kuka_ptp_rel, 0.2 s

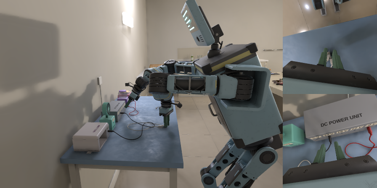R joints 120 42 -109 94 -120 55 66, 651 -242 101, 57 0 -82, 0 -100 -1, 29. L joints 118 -2 -111 101 90 -68 76, 358 -72 28, -1 0 -100, 43 90 -1, 17. Torso joints 426. Base. Camera 356 1072 519, 13 -96 -24, -99 -13 -4

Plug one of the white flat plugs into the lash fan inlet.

R: PTP_REL {A1 -0.05, A2 -0.01, A3 -0.02, A4 -0.02, A5 -0.02, A6 -0.03, A7 0.02}
L: PTP_REL {A1 -0.40, A2 -0.40, A3 -1.38, A4 -0.33, A5 -0.51, A6 1.31, A7 0.20}
